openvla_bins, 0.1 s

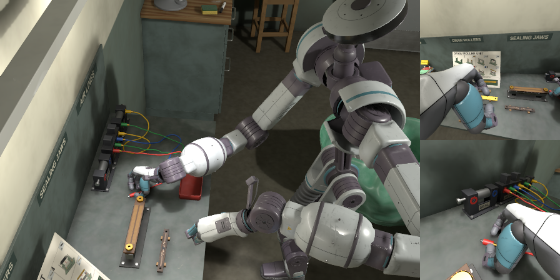R -306 216 1880, -43 79 44, -50 -61 62, 11, tips 24 36 133, 26 81 135, 9 54 93. L -11 271 1363, -21 37 90, 93 -20 30, 11, tips 24 -36 133, 26 -80 135, 9 -55 93. Base. Camera 1464, 5 -73 -68

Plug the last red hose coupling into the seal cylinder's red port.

128 131 130 128 128 128 24 128 128 128 128 128 128 128 128 128 128 128 128 128 128 128 25 128 128 128 128 128 128 128 128 128 128 128 128
